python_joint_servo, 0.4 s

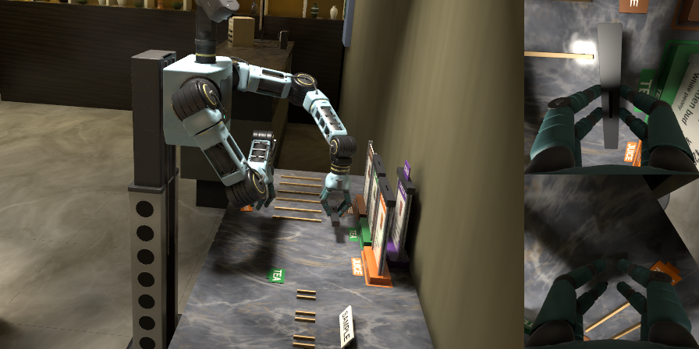R joints 31 3 -83 106 33 -104 -47, 230 78 66, 0 0 -100, -74 68 0, 14, tips 18 -15 131, 19 15 131, -19 15 131, -19 -15 132. L joints 83 19 -112 80 -90 64 64, 482 61 71, -3 -3 -100, 100 5 -3, 17, tips 18 15 130, 19 -18 131, -19 -18 131, -19 16 131. Torso joints 728. Base. Camera 396 -1622 782, -9 94 -34, 99 11 5
right.servo_j([0.549, 0.054, -1.447, 1.852, 0.568, -1.823, -0.813])
right.gripper.move(0.014)
right.move_thumb(0.018, -0.015, 0.131)
right.move_index(0.019, 0.015, 0.131)
right.move_middle(-0.019, 0.015, 0.131)
right.move_ring(-0.019, -0.015, 0.132)
left.servo_j([1.448, 0.325, -1.955, 1.388, -1.575, 1.121, 1.125])
left.gripper.move(0.017)
left.move_thumb(0.018, 0.015, 0.130)
left.move_index(0.019, -0.018, 0.131)
left.move_middle(-0.019, -0.018, 0.131)
left.move_ring(-0.019, 0.016, 0.131)
torso.move(0.728)
base.move(0.000, 0.000, 0.000)

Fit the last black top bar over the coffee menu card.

right.servo_j([0.545, 0.057, -1.454, 1.840, 0.561, -1.806, -0.817])
right.move_thumb(0.018, -0.014, 0.131)
left.servo_j([1.576, 0.631, -1.850, 1.544, -1.388, 1.264, 0.978])
left.gripper.move(0.002)
left.move_thumb(0.018, -0.008, 0.118)
left.move_index(0.019, 0.019, 0.109)
left.move_middle(-0.019, 0.019, 0.109)
left.move_ring(-0.019, -0.019, 0.109)
torso.move(0.733)
